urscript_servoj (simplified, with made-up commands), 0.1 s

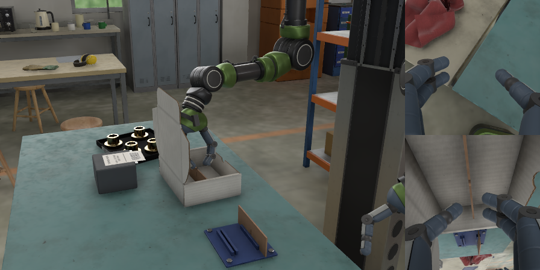R joints 3 -9 99 11 -51 -166, 475 -175 81, 3 34 -94, -97 23 6, 26, tips 0 -22 145, 12 21 147, -12 21 146. L joints 43 -9 92 59 -82 32, 478 388 99, 69 9 -71, 16 -99 4, 62, tips 0 40 145, 12 -39 147, -12 -39 147. Torso joints 816. Base. Camera 1099 670 562, -56 -75 -36, -80 60 -1
right: servoj([0.0485, -0.1608, 1.7350, 0.1920, -0.8817, -2.8908])
right: rq_move(203)
right: set_thumb([0.000, -0.022, 0.145])
right: set_index([0.012, 0.021, 0.147])
right: set_middle([-0.012, 0.021, 0.146])
left: servoj([0.7560, -0.1520, 1.6111, 1.0324, -1.4379, 0.5618])
left: rq_move(130)
left: set_thumb([0.000, 0.040, 0.145])
left: set_index([0.012, -0.039, 0.147])
left: set_middle([-0.012, -0.039, 0.147])
set_torso([0.816])
set_base([0.000, 0.000, 0.0000])

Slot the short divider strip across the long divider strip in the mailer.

right: servoj([-0.0384, -0.1521, 1.7542, 0.1174, -0.8958, -2.7747])
left: rq_move(129)
left: set_thumb([0.000, 0.040, 0.146])
set_base([0.000, 0.000, 0.0001])
